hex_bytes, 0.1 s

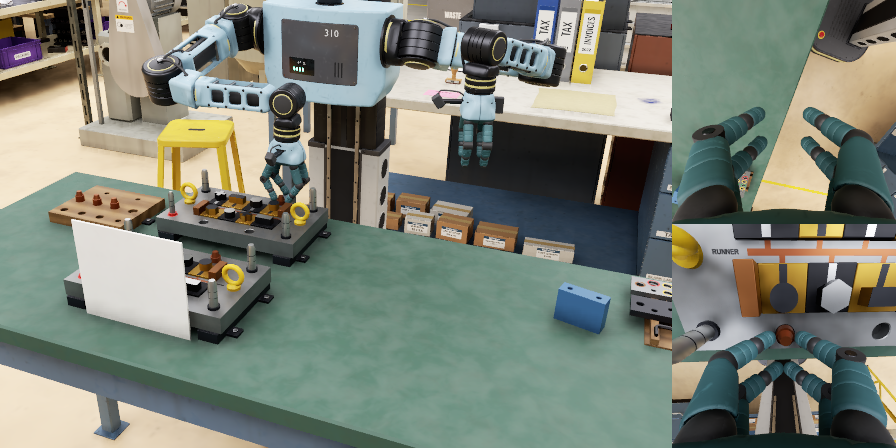R -108 648 1472, -4 100 0, -93 -4 37, 19, tips 19 -16 132, 19 19 131, -19 7 128, -19 -9 128. L 285 498 1336, 1 100 0, 7 0 100, 38, tips 19 27 131, 19 -27 131, -19 -27 131, -19 28 131. Base. Camera 717, 1 44 90, 100 -1 0

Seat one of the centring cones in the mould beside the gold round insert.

8268527538027EC88EA658007D07FA80082C7FA80084D80D8007B980D800800800800800800A79800800800800800800800800800800800800800800800
